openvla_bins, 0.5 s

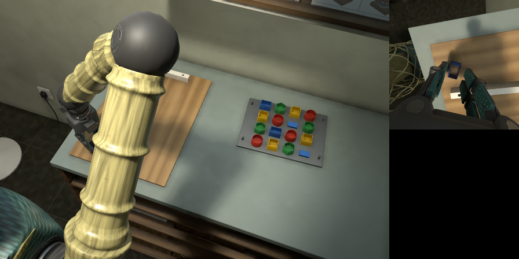R -347 30 1213, -1 56 83, 72 -57 40, 38. Base. Camera 1091, 1 -57 -82

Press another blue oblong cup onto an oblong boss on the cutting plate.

129 141 147 127 128 130 87 128 128 128
